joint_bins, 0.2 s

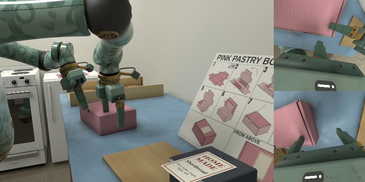R joints 102 40 -111 114 103 -71 96, 447 -133 74, 10 17 -98, -1 -98 -17, 110. L joints 73 23 -80 121 86 -92 123, 383 -34 97, 17 -41 -89, 0 -91 42, 0. Torso joints 336. Base. Camera 122 -868 317, 49 85 -20, 86 -50 -4

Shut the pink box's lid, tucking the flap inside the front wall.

125 127 127 126 125 130 127 255 128 128 128 128 128 128 128 0 128 128 128 128
